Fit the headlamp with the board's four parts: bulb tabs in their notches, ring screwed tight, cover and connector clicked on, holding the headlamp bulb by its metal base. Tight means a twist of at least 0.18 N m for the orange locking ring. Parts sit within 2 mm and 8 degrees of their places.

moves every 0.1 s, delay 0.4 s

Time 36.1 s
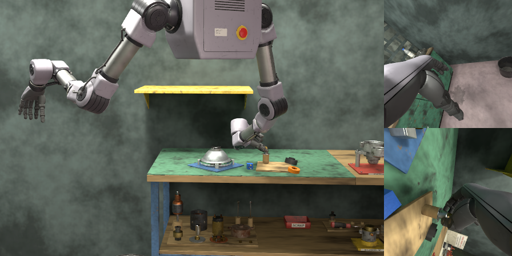C508 R589615832581557513484501599014t515531624i522561625m505559626r488543555l472540551e582553734 L350566742500600500557500418096t515512623i526395624m505394625r484394622l460398603e420540668

hold
Ri500501500m500501500
Rt500500499i500501500
Rt500497500i500503500m500503500
R500498500t500493500i501507500m500509499r500499503l500499502
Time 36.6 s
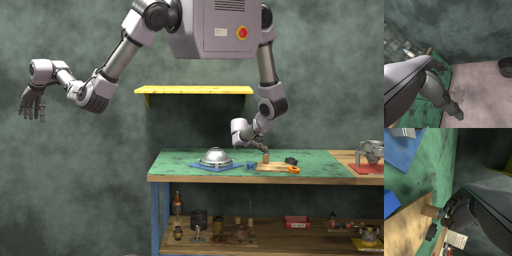C508 R589615832581557513484501599017t515529624i522562625m505560626r488543555l472540551e582553734 L350566742500600500557500418096t515512623i526395624m505394625r484394622l460398603e420540668

R496492499t500490500i501510500m500512499r500499505l500499504
R493485499500501503500t500500501i500501500m500502499r500499506l500499505
R495482500499503512500t500501500i500501500m500501500r500499505l500499505
R501483501498505522500t500498500i500503500m500502500r500499505l500499504
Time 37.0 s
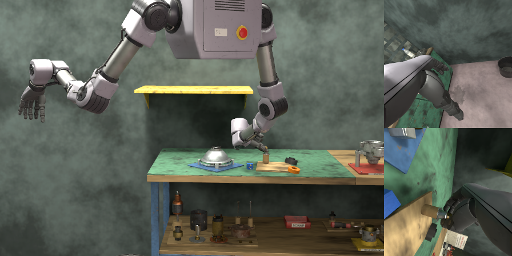C508 R589615832581557513484501599021t515527624i522564625m505563626r488543555l472540551e582553734 L350566742500600500557500418096t515512623i526395624m505394625r484394622l460398603e420540668

R506486502497506529500t500492500i501508500m500508500r500499504l500499504
R508490502497507532500t500489500i501510500m500510500r500499503
R509491502498507533500i501508500m500508500
R510493501499507532500t500496500
